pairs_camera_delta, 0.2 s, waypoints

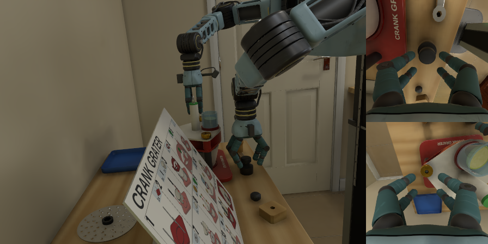R 43 -50 993, 10 96 27, -8 28 -96, 42, tips 18 -29 131, 19 29 131, -19 29 131, -19 -29 131. L 197 116 857, 10 96 27, 99 -13 9, 44, tips 19 30 131, 19 -30 131, -19 -30 131, -19 30 131. Base. Camera 414, -10 -96 -27

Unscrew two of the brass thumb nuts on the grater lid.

R: position x=+0 y=+0 z=+0 grip=+1 thumb thumb_x=+0 thumb_y=+0 thumb_z=+0 index index_x=+0 index_y=+0 index_z=+0 ring ring_x=+0 ring_y=+0 ring_z=+0 | L: position x=-1 y=-10 z=-3 grip=-3 thumb thumb_x=+0 thumb_y=-1 thumb_z=+0 index index_x=+0 index_y=+3 index_z=+0 middle middle_x=+0 middle_y=+2 middle_z=+0 ring ring_x=+0 ring_y=-3 ring_z=+0 | base forward=+0 left=+0 turn_left=+0.0
